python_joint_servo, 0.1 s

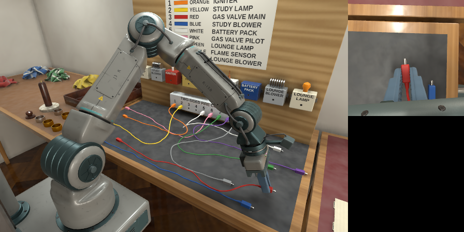R joints -4 45 -63 117 55 30 -7, 388 -388 57, 3 -37 -93, -99 -12 1, 12. Torso joints 454. Base. Camera -131 -440 528, 72 52 -46, 57 -82 -3
arm.servo_j([-0.070, 0.789, -1.096, 2.043, 0.968, 0.531, -0.130])
arm.gripper.move(0.012)
torso.move(0.454)
base.move(0.000, 0.000, 0.000)

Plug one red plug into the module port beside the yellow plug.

arm.servo_j([-0.210, 0.707, -1.143, 2.075, 0.888, 0.540, -0.146])
arm.gripper.move(0.000)
base.move(0.000, 0.000, 0.001)
